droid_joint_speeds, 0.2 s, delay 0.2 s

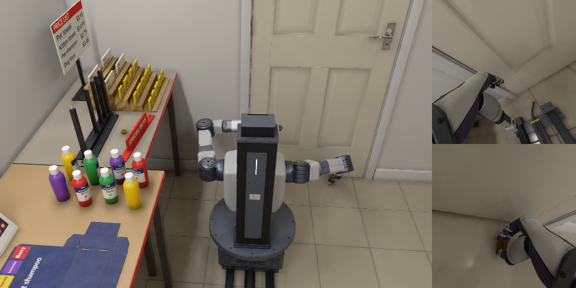R joints 63 53 -114 58 39 -23 91, 581 -536 15, 1 0 -100, 84 -54 1, 17, tips 14 27 125, 25 58 126, 5 60 125, -10 40 62, -20 39 55. L joints 91 11 -82 108 56 -100 91, 494 -61 401, 0 0 -100, -100 0 0, 96, tips 15 12 123, 21 -106 124, 4 -106 125, -13 -107 122, -28 -104 102. Torso joints 46. Base. Camera -1417 55 1855, 79 7 -61, 7 -100 -2

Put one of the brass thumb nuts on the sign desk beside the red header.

[0.05, 0.09, 0.02, 0.17, -0.06, -0.09, 0.02, 0.97, 0.000, 0.000, 0.000, 0.000, 0.000, 0.000, 0.000, 0.000, 0.000, 0.000, 0.000, 0.000, 0.000, 0.000, 0.000, 0.00, 0.00, 0.00, 0.00, 0.00, 0.00, 0.00, 0.00, 0.000, 0.000, 0.000, 0.000, 0.000, 0.000, 0.000, 0.000, 0.000, 0.000, 0.000, 0.000, 0.000, 0.000, 0.000, 0.000, 0.000, 0.000, 0.00]
